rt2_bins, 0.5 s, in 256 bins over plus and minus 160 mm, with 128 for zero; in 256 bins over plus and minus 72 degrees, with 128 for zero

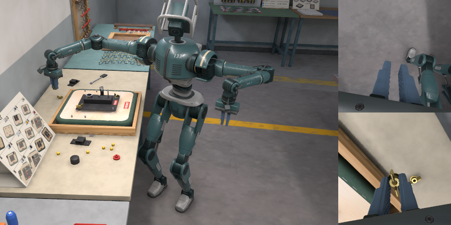R 434 -641 126, 0 -1 -100, 11 -99 1, 15. L 295 453 187, -1 -1 -100, 11 -99 1, 14. Base. Camera 1635 917 1030, -75 -44 -50, -53 85 4

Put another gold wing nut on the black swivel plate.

0 117 206 189 128 128 126 233 128 128 128 128 128 128 222 128 128 128
